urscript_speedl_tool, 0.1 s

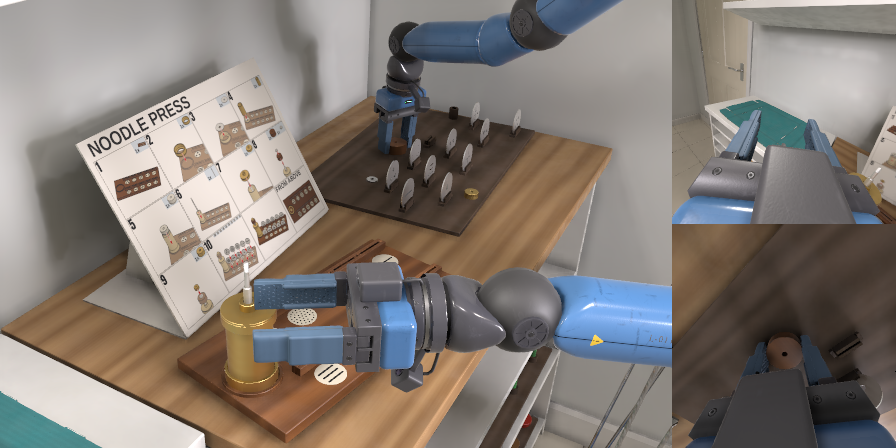R 134 644 1451, -5 99 9, 84 0 54, 47. L -53 401 525, -100 0 -8, -8 0 100, 63. Base. Camera 670, 1 50 86, 100 -1 0

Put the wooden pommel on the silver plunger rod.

speedl(in_tool([0.000, -0.015, -0.127, 0.00, 0.00, 0.00]), a=5) # right
rq_move(164) # right
speedl(in_tool([0.000, 0.000, 0.000, 0.00, 0.00, 0.00]), a=5) # left
rq_move(84) # left
set_base([0.000, 0.000, 0.00])
